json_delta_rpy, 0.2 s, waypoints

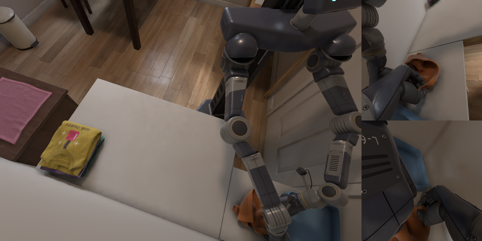R 749 -108 806, -1 -1 -100, 84 55 -2, 5, tips 16 39 122, 21 58 124, 4 60 125, -12 55 121, -27 57 109. L 643 -63 807, 0 -1 -100, -26 97 -1, 3, tips 16 -41 122, 20 -60 125, 4 -59 124, -13 -56 122, -27 -57 109. Base. Camera 573 -528 1615, -40 11 -91, 10 99 7

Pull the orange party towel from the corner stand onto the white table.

{"right": {"position": {"x": -3.9, "y": -4.3, "z": 28.9}, "rotation": {"roll": -0.6, "pitch": 0.8, "yaw": -0.1}, "grip": 0.00, "thumb": {"thumb_x": 0.9, "thumb_y": 8.1, "thumb_z": -2.9}, "index": {"index_x": -0.4, "index_y": -4.6, "index_z": -1.4}, "middle": {"middle_x": 0.3, "middle_y": -3.1, "middle_z": -1.5}, "ring": {"ring_x": 0.0, "ring_y": 0.5, "ring_z": 0.0}, "little": {"little_x": -0.1, "little_y": 0.3, "little_z": 0.0}}, "left": {"position": {"x": -8.3, "y": -1.9, "z": 29.1}, "rotation": {"roll": -2.1, "pitch": -0.5, "yaw": 0.5}, "grip": 0.00, "thumb": {"thumb_x": 0.3, "thumb_y": -6.8, "thumb_z": -2.3}, "index": {"index_x": -0.2, "index_y": 6.9, "index_z": -2.2}, "middle": {"middle_x": 0.3, "middle_y": 2.0, "middle_z": -0.9}, "ring": {"ring_x": 0.0, "ring_y": 0.1, "ring_z": -0.1}, "little": {"little_x": 0.0, "little_y": 1.0, "little_z": 0.0}}, "base": {"forward": 0.0, "left": 0.1, "turn_left": 0.0}}
